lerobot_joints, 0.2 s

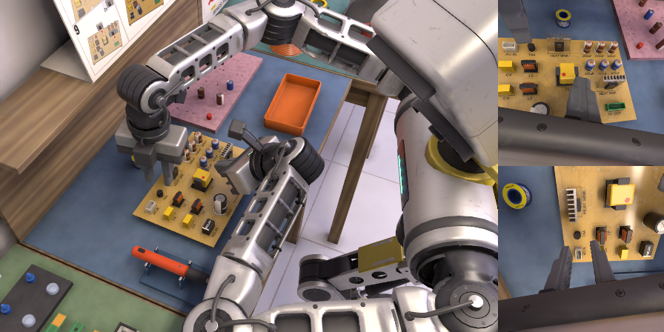R joints 104 14 -100 72 -74 88 -29, 512 -46 838, 0 0 -100, -100 9 0, 26. L joints 80 12 -85 123 34 -87 76, 401 -92 834, 66 -39 -64, -51 -86 0, 0. Torso joints 228. Base. Camera 292 487 1535, 7 -64 -76, -99 -14 3
{"right_j1.pos": 104.4, "right_j2.pos": 14.1, "right_j3.pos": -100.3, "right_j4.pos": 71.7, "right_j5.pos": -74.5, "right_j6.pos": 88.0, "right_j7.pos": -28.5, "right_grip.pos": 24, "left_j1.pos": 79.6, "left_j2.pos": 12.2, "left_j3.pos": -84.5, "left_j4.pos": 122.6, "left_j5.pos": 34.4, "left_j6.pos": -86.6, "left_j7.pos": 76.5, "left_grip.pos": 0, "t1.pos": 227.8, "forward.pos": 0.0, "left.pos": 0.0, "turn_left.pos": 0.0}

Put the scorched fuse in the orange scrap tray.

{"right_j1.pos": 104.6, "right_j2.pos": 13.9, "right_j3.pos": -102.3, "right_j4.pos": 71.0, "right_j5.pos": -73.6, "right_j6.pos": 86.5, "right_j7.pos": -20.7, "right_grip.pos": 24, "left_j1.pos": 79.6, "left_j2.pos": 12.3, "left_j3.pos": -84.5, "left_j4.pos": 122.6, "left_j5.pos": 34.5, "left_j6.pos": -86.4, "left_j7.pos": 76.4, "left_grip.pos": 0, "t1.pos": 228.1, "forward.pos": -0.1, "left.pos": 0.0, "turn_left.pos": 0.0}
